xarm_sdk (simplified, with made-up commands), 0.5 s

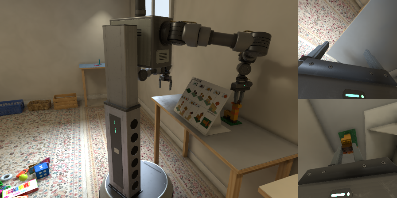R 431 -507 163, 0 0 -100, -87 50 0, 30. L 589 194 88, 0 0 -100, 0 -100 0, 110. Base. Camera -809 -823 551, 71 62 -32, 66 -75 1
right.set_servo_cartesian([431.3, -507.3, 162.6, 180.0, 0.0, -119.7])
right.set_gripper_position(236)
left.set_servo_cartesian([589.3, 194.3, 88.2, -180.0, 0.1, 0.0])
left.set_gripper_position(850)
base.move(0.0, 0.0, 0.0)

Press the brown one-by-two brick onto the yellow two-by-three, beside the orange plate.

right.set_servo_cartesian([431.2, -507.3, 162.5, 179.9, 0.0, -119.7])
right.set_gripper_position(406)
left.set_servo_cartesian([589.3, 194.4, 88.4, -180.0, 0.0, 0.0])
